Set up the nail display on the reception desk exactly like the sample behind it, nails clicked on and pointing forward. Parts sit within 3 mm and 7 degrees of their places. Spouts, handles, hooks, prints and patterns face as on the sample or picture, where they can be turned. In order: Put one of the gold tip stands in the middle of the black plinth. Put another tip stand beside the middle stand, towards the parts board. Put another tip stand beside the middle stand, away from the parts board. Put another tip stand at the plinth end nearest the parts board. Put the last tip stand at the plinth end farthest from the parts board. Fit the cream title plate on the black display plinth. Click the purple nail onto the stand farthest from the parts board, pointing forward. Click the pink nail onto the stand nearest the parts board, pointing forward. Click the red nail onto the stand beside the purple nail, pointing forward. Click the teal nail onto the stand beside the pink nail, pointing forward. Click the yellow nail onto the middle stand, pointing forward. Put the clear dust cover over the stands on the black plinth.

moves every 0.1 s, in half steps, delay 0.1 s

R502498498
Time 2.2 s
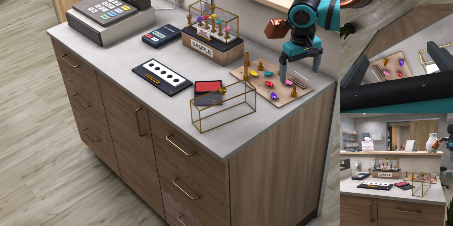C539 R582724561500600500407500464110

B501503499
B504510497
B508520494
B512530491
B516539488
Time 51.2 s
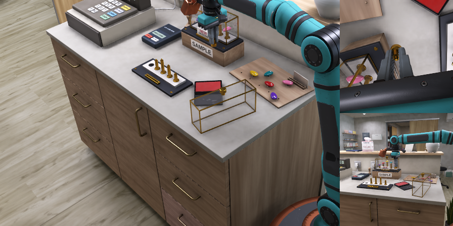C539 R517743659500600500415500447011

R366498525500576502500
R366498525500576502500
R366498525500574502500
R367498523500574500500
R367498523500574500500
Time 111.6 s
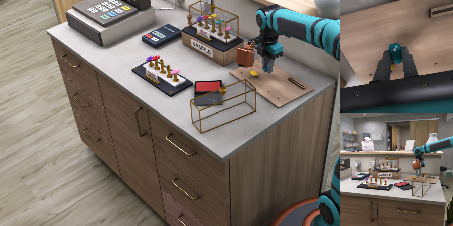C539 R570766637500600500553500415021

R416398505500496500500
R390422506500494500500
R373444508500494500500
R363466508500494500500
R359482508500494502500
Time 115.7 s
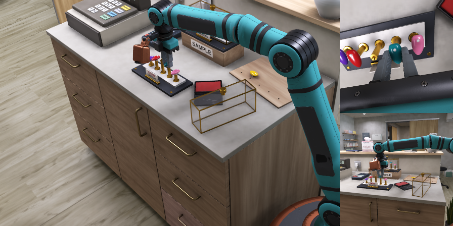C539 R472758646499600501564501424021

hold
R502532498
R502516498
R502500498
R502488498500500500500
R502484498
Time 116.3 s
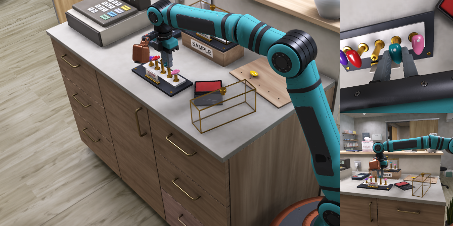C539 R472758646500600500564500423021

hold
hold
hold
hold
R502504498
R502510498
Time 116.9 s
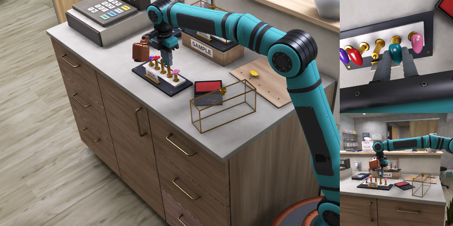C539 R472756646500600500564500423021

R502510498
R502504498500500500510
R502500498500500500508
hold
R502496498
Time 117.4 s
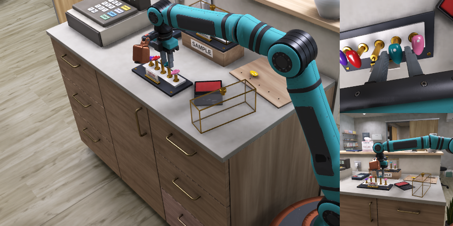C539 R472758646500600500564500423029

R502492498
R504478499
R509460497
R517450497
R527448496500502500500
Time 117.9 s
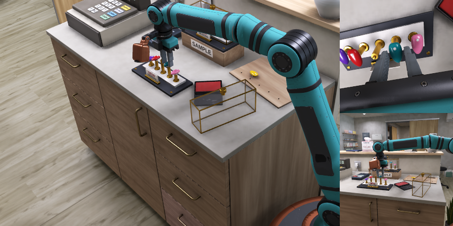C539 R472756646500600500564500423029

R535456496500510500500
R539464496500518500500
R543470495502528500500
R545476495500538500500
R548480494500550500500
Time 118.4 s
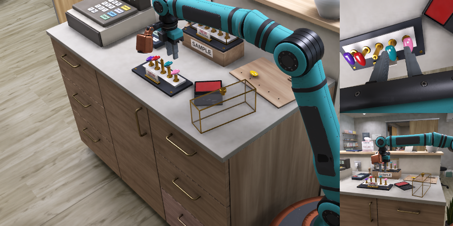C539 R479747645500600500557500418029

R548484494500562500500
R548486494500570500500
R549488496500576500500
R549490496500578500500
R550490494502580500500
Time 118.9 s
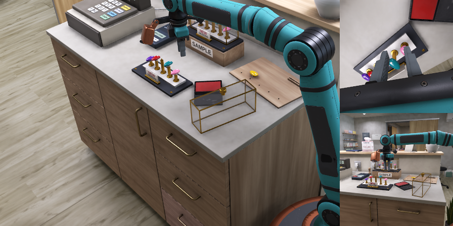C539 R489744645500600500516500401029

R550492494502580500500
R550494494502580500500
R550494494500578500500
R550496494500578500500
R549496496500580500500
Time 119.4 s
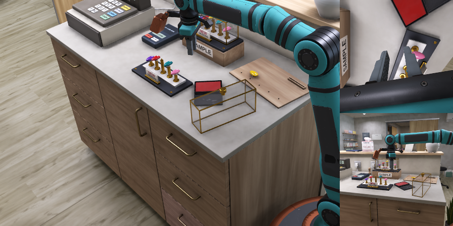C539 R499743644500600500458500409029

R551496496502580500500
R549498496500580500500
R550496494500580500500
R550496494500580500500
R550496494500580500500
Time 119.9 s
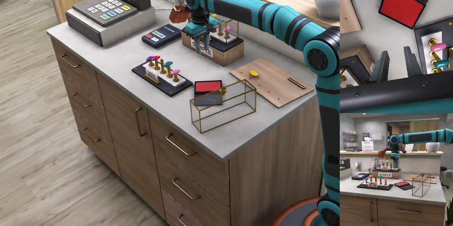C539 R509743643500600500414500448029

R550496494502578500500
R550496494500578500500
R552498494500580500500
R549498496500580500500
R550498494500580500500
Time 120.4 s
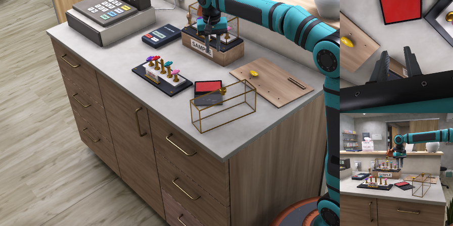C539 R519743642499600500400499505029

R549496496500580498500
R550498494500580498500
R550498494500578500500
R550500494500578500500
R551502496500580500500
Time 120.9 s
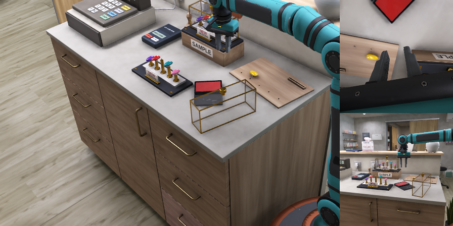C539 R529743641500600500420500560029

R549504496500580500500
R550504494500580500500
R550508494500580500500
R547510495500580500500
R547512495500580500500
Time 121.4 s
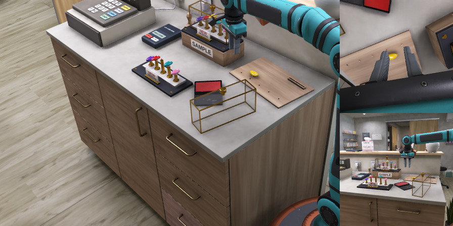C539 R539745641499600501468499595029

R545514495498578500500
R543518495498578500500
R541522495498578500500
R541526495500580500500
R537528494500578498500
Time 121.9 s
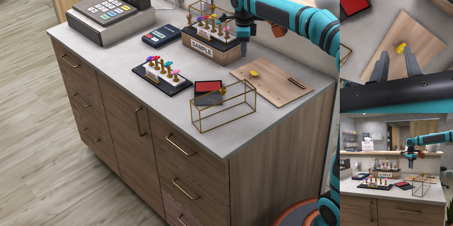C539 R549749640499600500526500597029

R533532495500574498500
R529534497500566500500
R525538498500556500500
R523540498500546500500
R517544497500534500500
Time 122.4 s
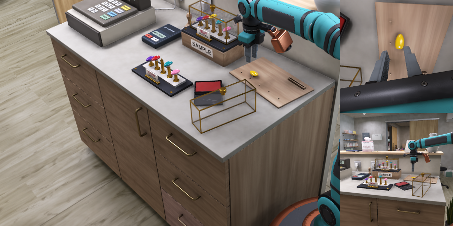C539 R555756639500600501571500570029

R512544498500524500500
R509542497500514500500
R506538499
R504526499
hold
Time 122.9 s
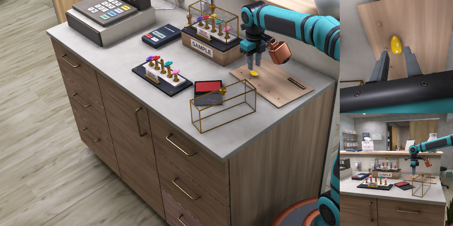C539 R558765639500600501583500556029

hold
hold
hold
R500498498
hold
R498500498
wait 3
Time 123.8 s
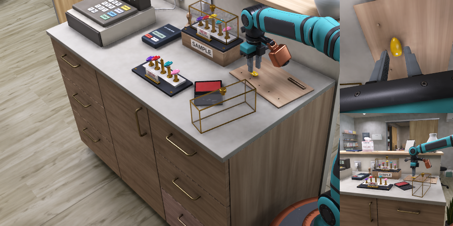C539 R558767639500600500583500556029

R500510498
R500522498
R500530498
R500528498
R500518498
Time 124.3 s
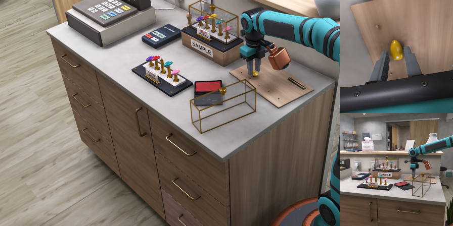C539 R558771639500600500583500556029

hold
R502500498
hold
R502496498500500500471
hold
R500498498
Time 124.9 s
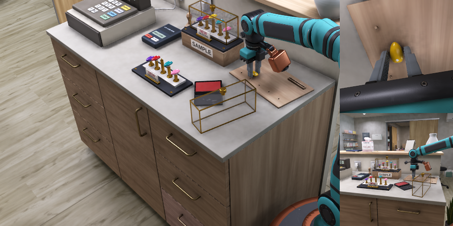C539 R558773639500600500583500556022

hold
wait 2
R500482498
R500460500
R492426501500496500500
R481400503500488500500
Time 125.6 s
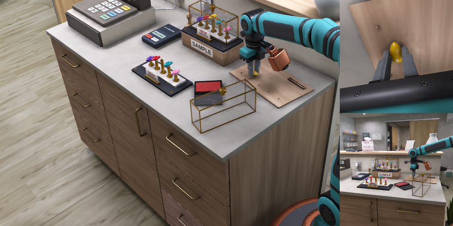C539 R557771639500600500583500556021

R461388506500472500500
R438392510500454500500
R413408514500438500500
R394428519500430502500
R381450521500426502500
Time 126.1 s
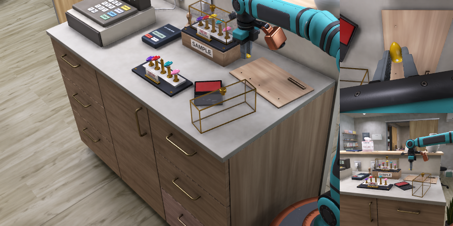C539 R548750641501600500567499574021

R375468522500424502500
R371484524500424500500
R369492523502424502500
R369496523502424502500
R369498523502424502500
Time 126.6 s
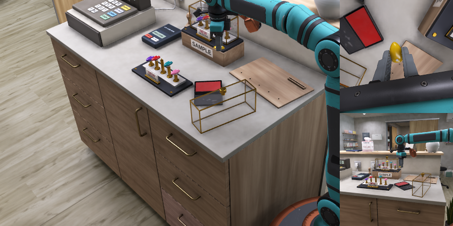C539 R522743646501600500518500598021

R371498524500426500500
R371500524500426500500
R371500524500426502500
R373500522500426502500
R375502522500436502500
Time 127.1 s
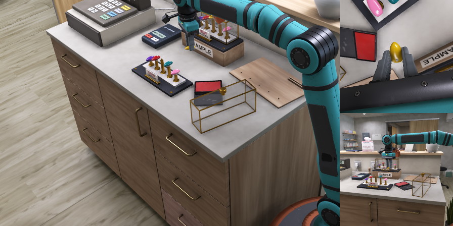C539 R493743651501600500463500593021

R381506521502448502500
R404512517502468502500
R433512512
R465508506
hold
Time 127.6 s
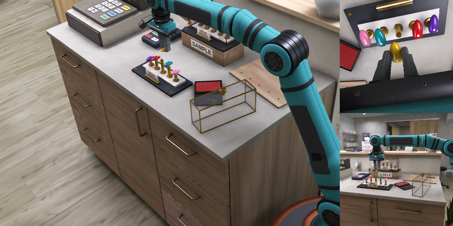C539 R470745656500600500433500575021

hold
R502496498500500500500
hold
R502498498
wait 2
R504496499
hold
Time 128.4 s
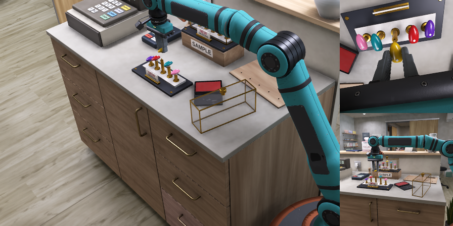C539 R468746656500600500433500575021

hold
R497514491
R492530487
R490542486
R494540489
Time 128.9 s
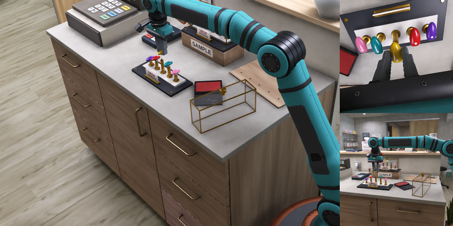C539 R467749655500600500433500575021

R499538494
R501536496
R500548498
R500558500
R500560500
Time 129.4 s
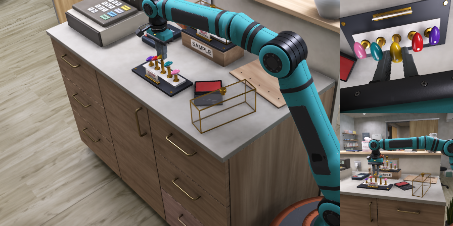C539 R467753654498600502433497575021

hold
R500560500
R500560498
hold
hold
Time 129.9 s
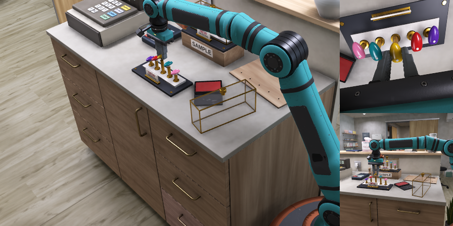C539 R467753655497600503434496575021

R501548496
R501534496
R501518496
R501500496
R501488494
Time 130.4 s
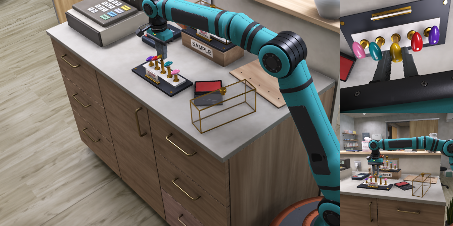C539 R467753655499600501433498575021

R501478494
R505476495
hold
hold
hold
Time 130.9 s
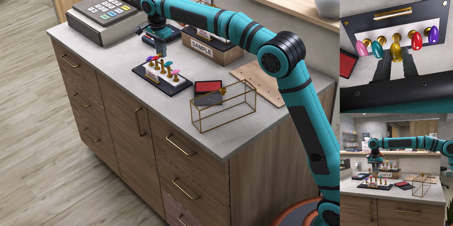C539 R467750654500600500433500575021

hold
hold
hold
R500494500
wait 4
R503504496505500493500
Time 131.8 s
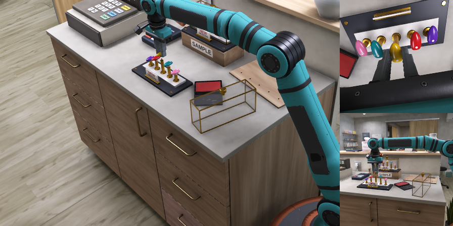C539 R466750655500600500433500575021

R503510496510500485500
R501510496510500485500
hold
hold
hold
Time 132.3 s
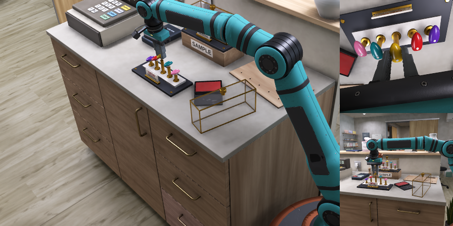C539 R466752654507600505433501575021

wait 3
R502498498
hold
hold
R500498498
R500500498
R500504498
R502508498
R502512498
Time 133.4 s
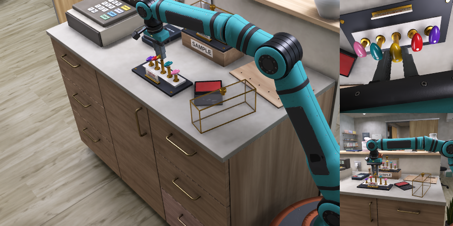C539 R466753654507600505433501575021

R502518498
R502528498
R500540498
R500548498
R502544498
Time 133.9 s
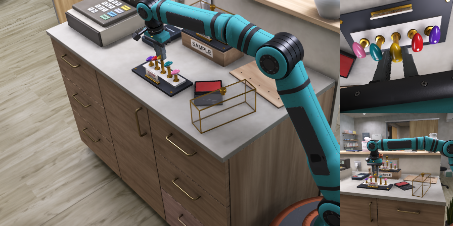C539 R466755654507600507433499575021

hold
R500546498
hold
hold
R501530496
R501516496
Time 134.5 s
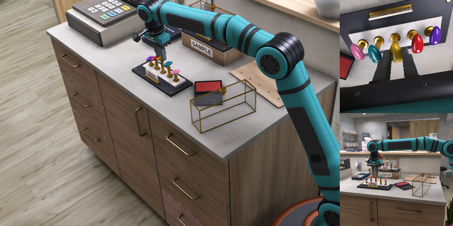C539 R466755654506600508433498575021

R501502496
R503488496
R503486496
hold
hold
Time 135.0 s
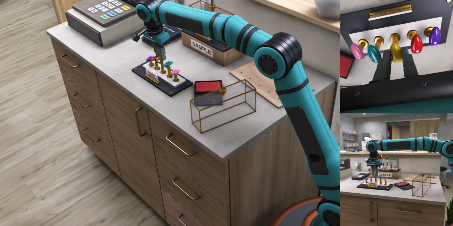C539 R466754655507600506433500575021

hold
hold
R503500494
R503506494
R503508496
R503504496498500500510
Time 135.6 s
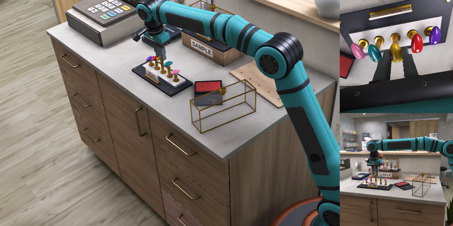C539 R466755655507600507433499575021

R503500496498500500508
R503500496
hold
R502494498
R503478496
R505458493500498500500
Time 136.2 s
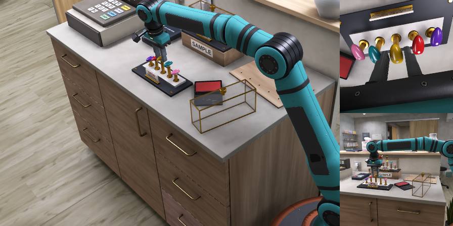C539 R466755654507600506433500575029

R520432475500494500500
R536416453500488502500
R557420426500474502500
R572436408498458502509
R580460395498446502500
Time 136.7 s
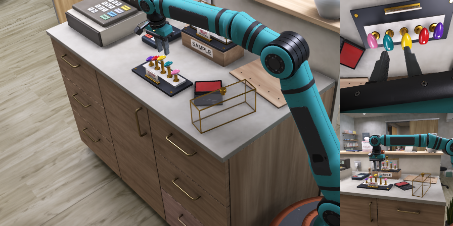C539 R471743648506600506429500570029

R584476392495440503500
R585488388495438503500
R585492388496436501500
R583496388496436501500
R585496386496436501500
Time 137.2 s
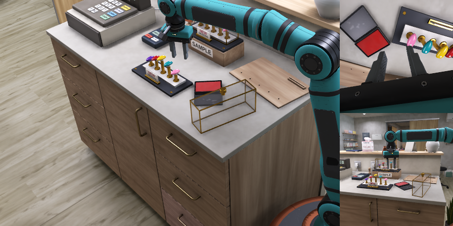C539 R488738625502600505406500534038

R587498388496436501500
R587498386496436501500
R587498386494438499500
R585500386494438499500
R585502390496444499500
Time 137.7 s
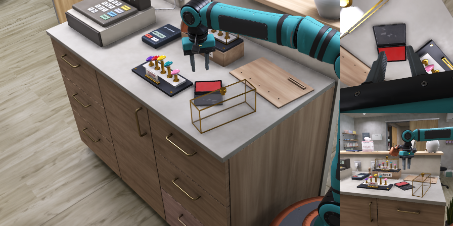C539 R506738602500600503401500487038

R582506396496454499500
R566510416498470500500
R546514439498484500500
R526512466
hold
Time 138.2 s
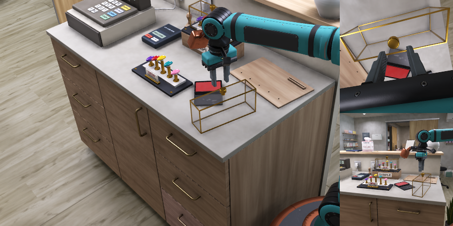C539 R521740582500600501410500457038

hold
hold
R502506498
R502516500
R502528500
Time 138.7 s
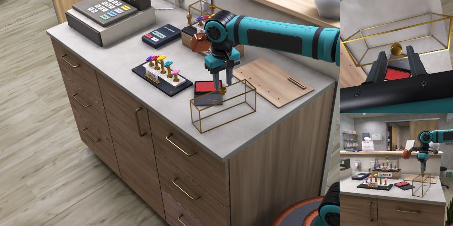C539 R522742580500600500410500456038

R502534500
R502532500
R502524498
hold
R500504498
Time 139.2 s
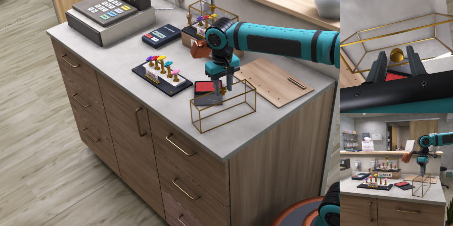C539 R522748580500600500410500456038

hold
R500498498500500500462
R502498498
hold
hold
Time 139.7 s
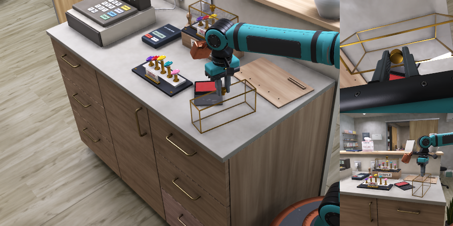C539 R522749580500600500410500456023

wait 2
R502480498
R500458500
R495422505500504500500
R490394515500510500500
R477380531500524500500
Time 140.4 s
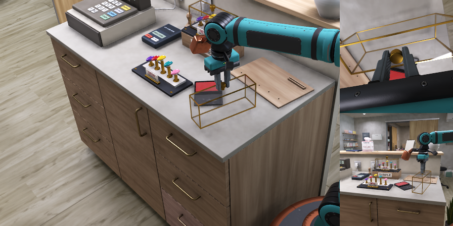C539 R522741581500600500410500457023

R464382547500536500500
R449400567500548500500
R438420583500554500500
R428444596500558500500
R423464603500558500500
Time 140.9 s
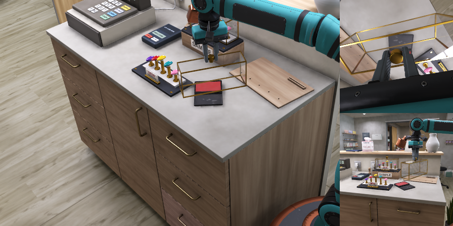C539 R512719594500600500401500487023

R420480607502558500500
R420490607502558500500
R420496607502558500500
R420498607500558500500
R420498607500558500500
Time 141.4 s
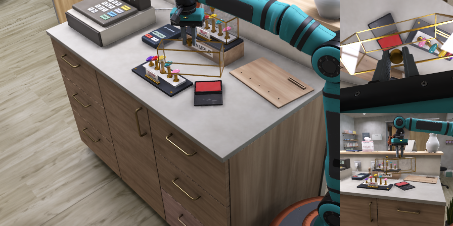C539 R494716617500600500405500530023

R420498609500558500500
R420498609500558500500
R422500609500556500500
R422502605500550500500
R425506599500540500500
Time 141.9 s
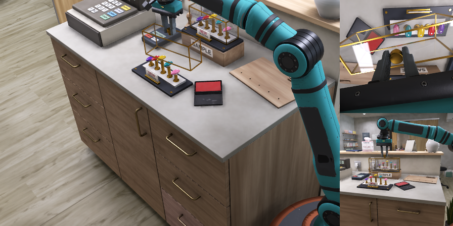C539 R477717640500600500426500567023

R441510580502526502500
R458514558
R481508529
hold
R500498502500500500500
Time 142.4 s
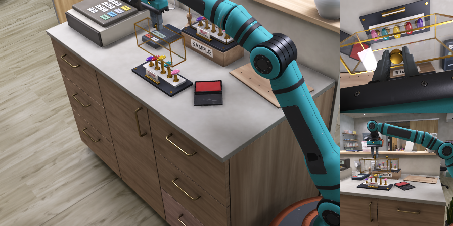C539 R466719654500600500437500578023

hold
hold
hold
R503510496
R503528496
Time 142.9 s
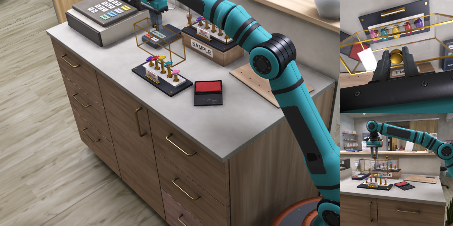C539 R466720654500600500437500578023

R503554496
R502572498
R502584498
R502584498
R502574498
